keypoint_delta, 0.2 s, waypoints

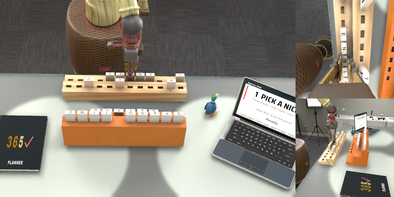R -7 1527 1395, -1 100 0, 2 0 -100, 15. Camera 1590, 3 77 64, 100 -4 0

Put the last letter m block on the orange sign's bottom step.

R501483500500499493499499507
